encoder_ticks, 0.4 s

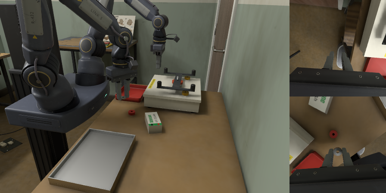R joints -25 18 -1 124 -24 49 80, 332 -114 921, 0 0 -100, -62 -79 0, 25. L joints -7 17 -10 109 -21 56 10, 411 258 941, 0 0 -100, 0 -100 0, 22. Torso joints 480. Base. Camera 572 -795 1254, -20 88 -43, 97 22 1
1768,2249,2041,3461,1772,2604,2958,25,1969,2236,1939,3287,1806,2684,2158,22,480,0,0,2048

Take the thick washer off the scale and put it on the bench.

1777,2287,1985,3560,1711,2462,3063,0,1969,2236,1938,3287,1806,2683,2158,22,480,0,0,2048
